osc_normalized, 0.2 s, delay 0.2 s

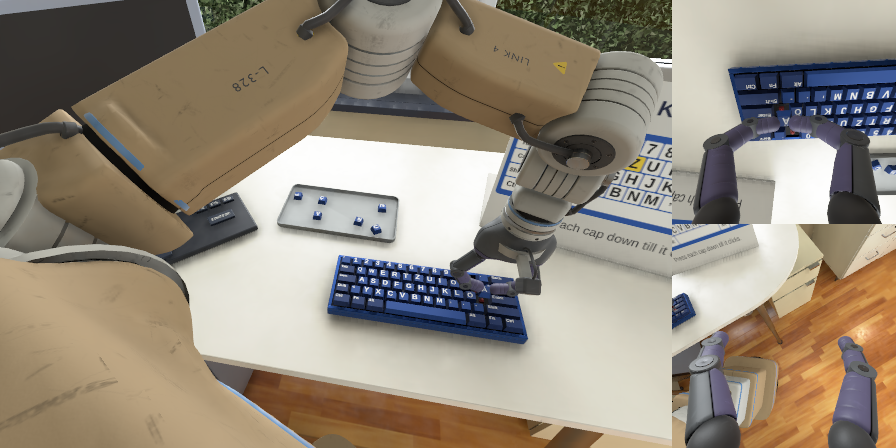R 316 -385 279, 60 13 -79, 7 -99 -11, 126, tips 0 -74 146, 0 74 147. L 435 96 48, -1 0 -100, -59 81 1, 9, tips 0 13 130, 0 -12 130. Base. Head 46 46. Camera 82 55 480, 48 50 -72, 72 -69 0

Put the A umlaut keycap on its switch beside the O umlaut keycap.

[0.000, 0.000, 0.000, 0.000, 0.000, 0.000, -1.00, 0.000, 0.000, 0.000, 0.000, 0.000, 0.000, 0.002, -0.003, -0.002, 0.000, 0.000, 0.000, 1.00, 0.000, -0.003, -0.011, 0.000, -0.005, 0.009, 0.000, 0.000, 0.000, 0.000, 0.000]
